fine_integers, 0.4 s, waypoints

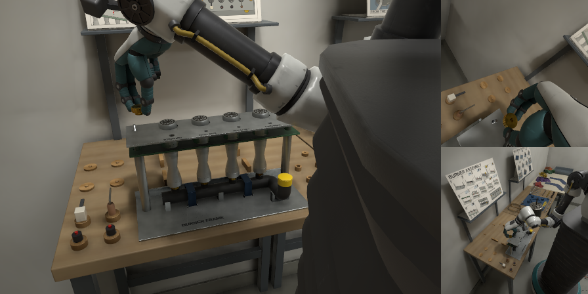R 414 -318 218, -1 -1 -100, 80 -59 0, 19, tips 15 31 124, 24 65 125, 6 63 125, -10 43 56, -22 41 51. Base. Camera 178 180 393, 17 -88 -44, -98 -18 -2
41374,-31778,21793,28020,14154,-116,1850,1491,3059,12413,2408,6529,12492,632,6291,12486,-1004,4336,5575,-2174,4145,5128,0,0,0

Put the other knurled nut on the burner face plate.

41417,-31730,21848,28063,14176,7,352,1588,3897,12198,2317,6006,12344,625,5961,12357,-1019,4368,5550,-2136,4142,5130,0,0,531
